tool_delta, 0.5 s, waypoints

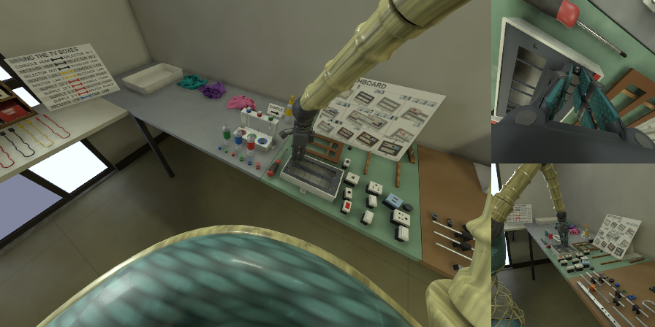R 234 544 492, 13 99 -5, 32 0 95, 14. Base. Camera 601, 0 77 63, 100 0 0

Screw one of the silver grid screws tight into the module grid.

R511516501480497377500 B500500500
